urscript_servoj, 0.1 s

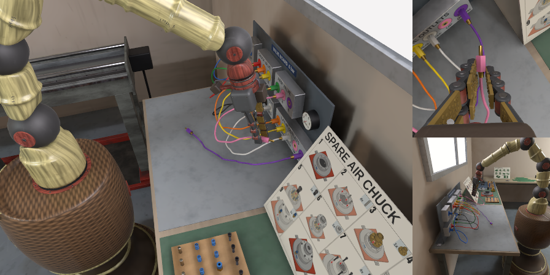R joints 25 7 28 88 1 44 19, 596 -260 940, 21 -8 -97, -70 -71 -9, 12. Torso joints 89. Base. Camera 255 -801 1506, 24 71 -66, 91 -40 -9
servoj([0.4367, 0.1155, 0.4925, 1.5368, 0.0158, 0.7688, 0.3379])
rq_move(231)
set_torso([0.089])
set_base([0.000, 0.000, 0.0000])

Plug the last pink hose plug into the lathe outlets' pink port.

servoj([0.4408, 0.1698, 0.4849, 1.4847, 0.0726, 0.7724, 0.1413])
rq_move(255)
set_base([0.000, 0.000, 0.0001])
